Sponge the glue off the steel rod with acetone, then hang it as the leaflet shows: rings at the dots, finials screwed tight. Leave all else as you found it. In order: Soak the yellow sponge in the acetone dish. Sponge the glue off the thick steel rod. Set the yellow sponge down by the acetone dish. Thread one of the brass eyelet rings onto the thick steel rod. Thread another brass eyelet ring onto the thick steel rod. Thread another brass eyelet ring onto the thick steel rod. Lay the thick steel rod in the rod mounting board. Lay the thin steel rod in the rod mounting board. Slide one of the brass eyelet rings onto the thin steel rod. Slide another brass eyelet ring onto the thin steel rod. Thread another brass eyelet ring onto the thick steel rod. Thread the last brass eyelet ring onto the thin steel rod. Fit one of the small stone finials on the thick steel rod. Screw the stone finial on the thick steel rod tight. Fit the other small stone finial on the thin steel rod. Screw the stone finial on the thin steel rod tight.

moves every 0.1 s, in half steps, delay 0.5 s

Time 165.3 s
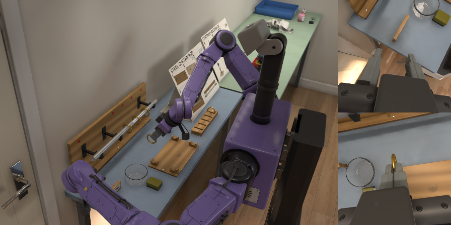C534 R492729545448582524544501590005e562642596 L449726471507579561599500489045e513687387

R395490362505496521500e448582381
R391490390505496518500e449604410
R386490426504496515500e454618443
R385494478502498511500e463610473
R390498517e474588485
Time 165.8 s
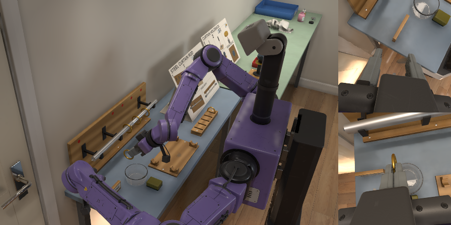C534 R472728517437573527542503591005e545647568 L449726471507579561599500489045e513687387

R410498533e483566496
R433498532e491550503
R459498521e493534503
hold
hold
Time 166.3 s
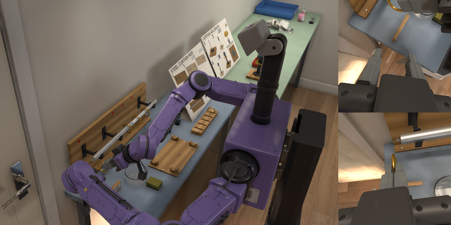C534 R450727499430566528540504591005e535667551 L449726470507579561599500489045e513687387

hold
hold
hold
R505500511
R511500519
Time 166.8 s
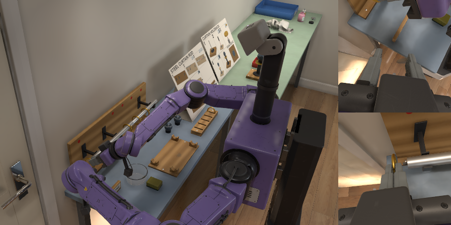C534 R439727503429565528540505592005e533677550 L449726471507579561599500489045e513687387

R516498530
R519498537
R520498538
R518500534e501492542
R513506523e499498526
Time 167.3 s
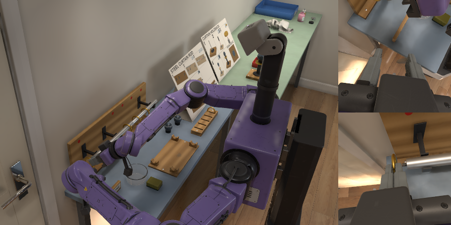C534 R439727504429565528540505592005e533677551 L449726471507579561599500489045e513687387

R507510512
R503510502
R500506500500500500510
R499502497500500500507
R502500501
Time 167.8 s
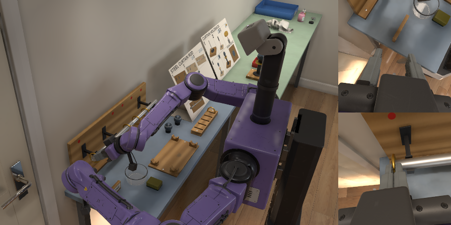C534 R443727511429564528540505592005e533673559 L449726471507579561599500489045e513687387

hold
hold
hold
R500500500
hold
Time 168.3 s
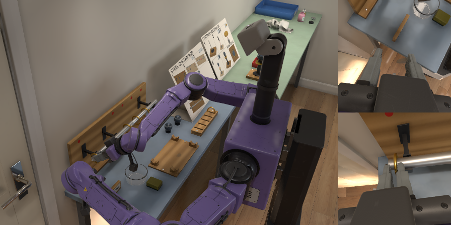C534 R443728511429565528540505592012e533673561 L449726470507579561599500489045e513687387

hold
hold
R503498499
R509490497
R523478494
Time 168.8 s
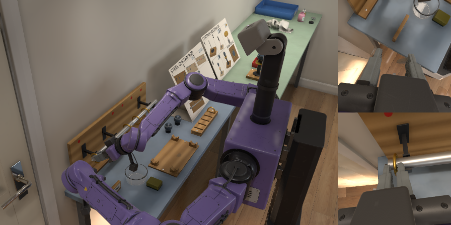C534 R443728511429565528540505592012e533674560 L449726471507579561599500489045e513687387

R548466496
R573460506498500496500e514456543
R592472543497500491500e523454581
R604492582494502484500e534460614
R610510615492502480500e547466638
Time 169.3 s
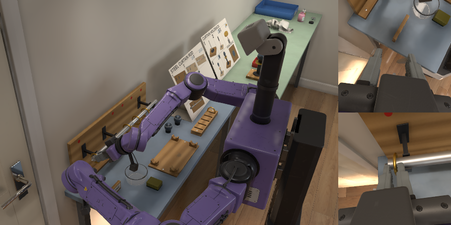C534 R444727511429565528540505592012e533673560 L449726471507579561599500489045e513687387

R615518630491502477500e560474647
R617520634492502476500e573482646
R617522634492502476500e585492642
R617522634491502474500e599502636
R616522636491502474500e612510631
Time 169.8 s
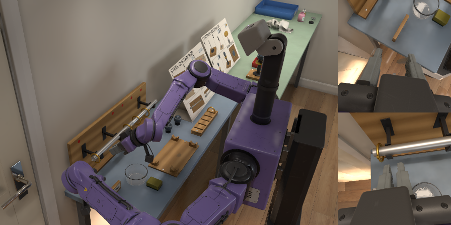C534 R457722515431567526540505592012e536665571 L449726470507579561599500489045e513687387

R616522636491502474500e626520624
R615522638491502474500e639530613
R613522636492502476500e651538602
R612522638492502476500e663548588
R612520638491502477500e673556568
